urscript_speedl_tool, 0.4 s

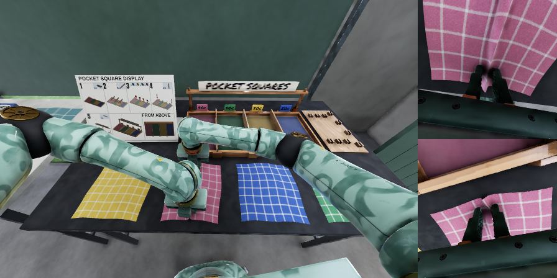R -55 504 317, 0 100 1, 100 0 -5, 17. L -62 504 149, 0 100 0, 100 0 -7, 18. Base. Head -8 47. Camera 1318, 0 73 68, 100 0 0

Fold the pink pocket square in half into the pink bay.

speedl(in_tool([0.000, 0.001, 0.001, -0.01, 0.00, 0.00]), a=5) # right
rq_move(217) # right
speedl(in_tool([0.000, 0.000, 0.001, 0.00, 0.00, 0.00]), a=5) # left
rq_move(223) # left
set_base([0.000, 0.000, 0.000])
set_head([0.00, 0.00])
